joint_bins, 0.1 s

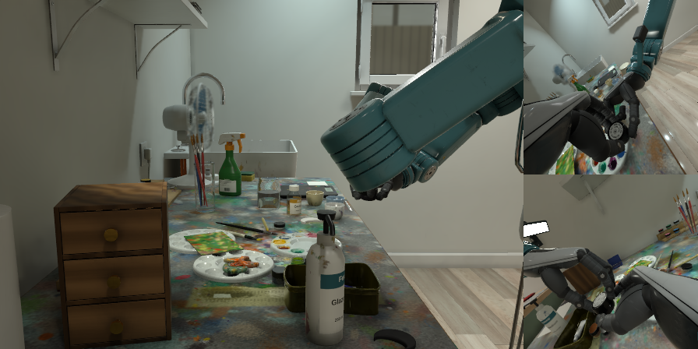R joints 76 22 -118 77 -138 -28 -71, 447 70 902, -46 84 -28, 88 47 -2, 16, tips 16 25 124, 15 69 125, 6 44 68. L joints 47 41 -60 122 35 -63 38, 446 79 922, 5 -14 -99, -83 55 -13, 27, tips 14 -24 124, 24 -68 126, 6 -65 125. Torso joints 333. Camera -105 931 1122, 71 -69 -17, -70 -72 0

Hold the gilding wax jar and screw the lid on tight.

128 124 124 117 125 110 138 5 128 128 128 128 128 128 128 128 128 134 121 127 127 128 113 133 33 128 128 128 128 128 128 128 128 128 129
